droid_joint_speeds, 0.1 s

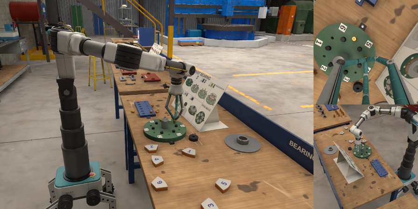R joints 84 51 -100 78 -91 74 -151, 579 -298 880, 0 0 -100, 100 -2 0, 2, tips 0 -6 200, 8 5 199, -6 4 200. Torso joints 417. Base. Camera 124 -1410 1434, 28 89 -37, 96 -29 1

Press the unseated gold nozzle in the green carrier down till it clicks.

[-0.01, -0.01, 0.00, -0.02, 0.01, 0.00, 0.06, 1.00, 0.000, 0.000, 0.000, -0.020, -0.006, 0.010, 0.000, 0.000, 0.000, 0.000, 0.000, 0.000, 0.00]
